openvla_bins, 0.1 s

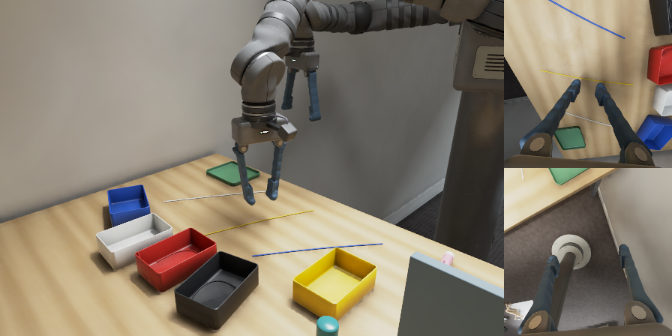R 135 -160 1110, 2 92 39, -47 -34 82, 124. L 18 53 813, 3 92 39, -93 17 -33, 32. Camera 1233, -2 -92 -39

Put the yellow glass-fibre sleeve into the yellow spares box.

128 128 128 128 128 128 255 128 131 130 129 128 128 65
